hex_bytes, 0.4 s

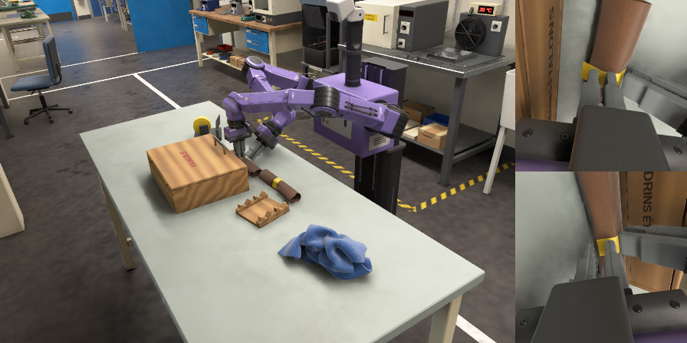R -83 735 1463, -70 59 -40, -52 -80 -29, 12. L -122 718 1441, 1 100 0, 87 0 50, 8. Base. Camera 1644, -4 48 87, 100 8 0

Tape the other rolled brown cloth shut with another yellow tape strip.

72885959782B807833DDE8008037DB800800800E6F800800800
